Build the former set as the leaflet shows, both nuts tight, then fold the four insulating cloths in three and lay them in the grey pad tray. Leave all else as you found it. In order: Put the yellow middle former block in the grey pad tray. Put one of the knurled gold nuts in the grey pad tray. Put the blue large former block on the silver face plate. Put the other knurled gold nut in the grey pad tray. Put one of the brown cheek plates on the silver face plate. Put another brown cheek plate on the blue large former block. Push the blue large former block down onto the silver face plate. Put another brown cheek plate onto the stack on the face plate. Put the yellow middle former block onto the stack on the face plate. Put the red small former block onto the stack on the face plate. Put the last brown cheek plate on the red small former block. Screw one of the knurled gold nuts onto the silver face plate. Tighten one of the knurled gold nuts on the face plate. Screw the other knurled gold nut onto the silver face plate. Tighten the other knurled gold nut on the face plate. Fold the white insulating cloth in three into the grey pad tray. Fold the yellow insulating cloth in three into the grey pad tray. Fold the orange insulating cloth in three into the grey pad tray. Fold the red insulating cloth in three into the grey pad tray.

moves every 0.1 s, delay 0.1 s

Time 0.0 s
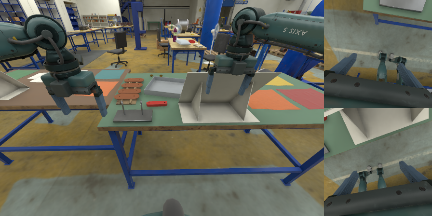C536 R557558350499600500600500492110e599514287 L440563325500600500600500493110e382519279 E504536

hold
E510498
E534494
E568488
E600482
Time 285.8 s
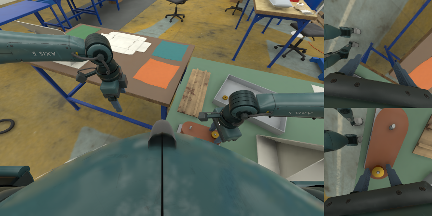C555 R553621298500600500487500599042e622544277 L458600327500600500497500600086e393527296 E500555

R499500500e495480510
Re494482509 Le500498500
hold
hold
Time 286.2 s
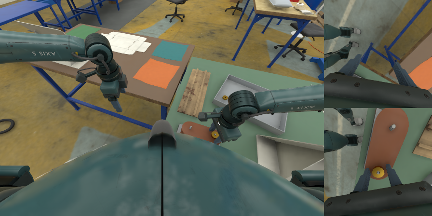C555 R553622298500600500487500599042e620535281 L458600327500600500497500600086e393527296 E500555

hold
R501500500
R501500500499496500500
R501500500499478500500e503504498
R500500501500459501500
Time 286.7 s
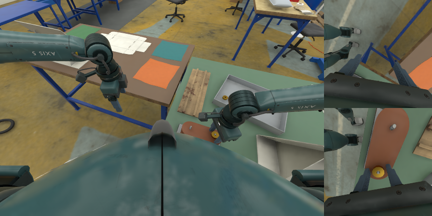C555 R554622298500600500486500599042e620535281 L458600327500600500497500600086e393527295 E500555

R500500500500450501500
R500500500501448500500
R500500500501449500500
R500500500500449500500
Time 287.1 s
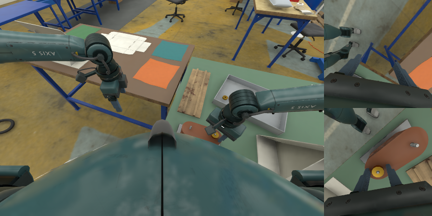C555 R554622298500600499425500566042e620535281 L458600327500600500497500600086e393527296 E500555

R500500500500449500500
R500500500500448500500e502505498
R500500500500449500500
R500500500500448501500
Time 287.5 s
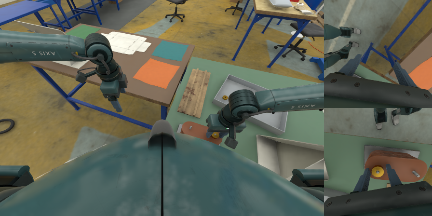C555 R554621298500600499400500494042e620535281 L458600327500600500497500600086e393527295 E500555

R500500500500448501500
R500500500500449500500e501501500
R500500500501449500500
R501500500501449500500
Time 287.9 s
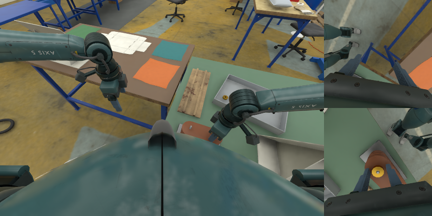C555 R554621298500600499434499425042e620535281 L458600327500600500497500600086e393527295 E500555

R500500500500448500500e501502500
R499500500500449500500
R500500500500449500500
R500500500500449501500
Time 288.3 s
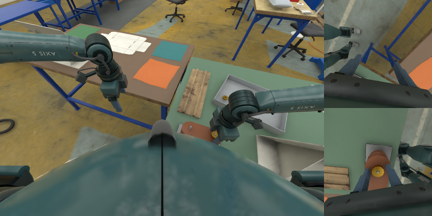C555 R554622298500600500507500400042e620535281 L458600327500600500497500600086e393527296 E500555

R500500500500449500500e502502499
R500500500500449500500
R500500500500448500500
R500500500500449500500e501500500
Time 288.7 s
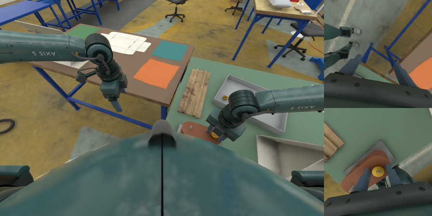C555 R554622298500600499575500434042e620535281 L458600327500600500497500600086e393527296 E500555

R500500500500448500500
R500500500500448500500
R500500500500448500500e501500500
R500500500500449500500
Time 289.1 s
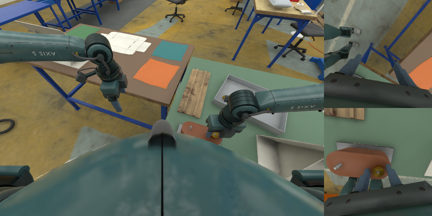C555 R554622298500600499600500506042e620535281 L458600327500600500497500600086e393527296 E500555

R501500500500448501500
R500500500500452501500
R500500500500471500500
R500500500500490500500
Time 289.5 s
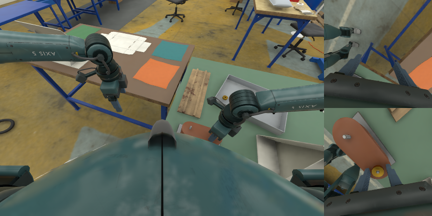C555 R554622298499600499574501568042e620534281 L458600327500600500497500600086e393527296 E500555

R500500500500498500500
hold
R500500500500500500460
R500500500500500500460
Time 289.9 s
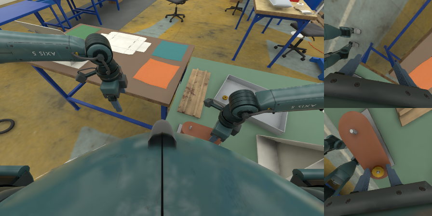C555 R554622298499600499560501580042e620534281 L458600327500600500497500600086e393527296 E500555

R500500500500500500461
hold
hold
hold
